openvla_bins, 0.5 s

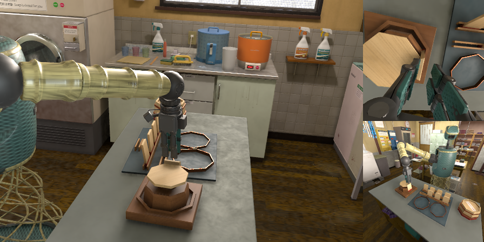R -33 95 1143, 0 87 49, 29 -47 83, 24. Camera 724, 4 -91 -40

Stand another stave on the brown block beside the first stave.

119 115 137 123 196 152 55
